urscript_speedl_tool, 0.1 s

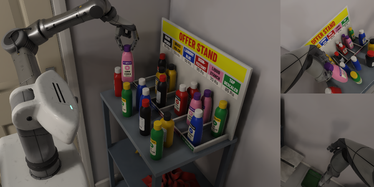R 387 390 167, 0 100 0, 89 0 45, 104, tips 9 -10 133, 25 112 135, 7 113 135, -11 113 131. L -57 494 1051, 0 100 0, -96 0 -29, 22, tips 16 -32 133, 25 -71 135, 6 -70 135, -11 -46 60. Base. Camera 826, 0 58 82, 100 0 0

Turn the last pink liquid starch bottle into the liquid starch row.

speedl(in_tool([0.000, 0.000, 0.000, 0.00, 0.00, 0.00]), a=5) # right
rq_move(0) # right
set_thumb([0.000, 0.000, 0.000]) # right
set_index([0.000, 0.000, 0.000]) # right
set_middle([0.000, 0.000, 0.000]) # right
set_ring([0.000, 0.000, 0.000]) # right
speedl(in_tool([0.127, -0.175, -0.086, 0.00, 0.00, 0.79]), a=5) # left
rq_move(237) # left
set_thumb([0.000, 0.000, 0.000]) # left
set_index([0.000, 0.000, 0.000]) # left
set_middle([0.000, 0.000, 0.000]) # left
set_ring([0.000, 0.000, 0.000]) # left
set_base([0.000, 0.000, 0.00])
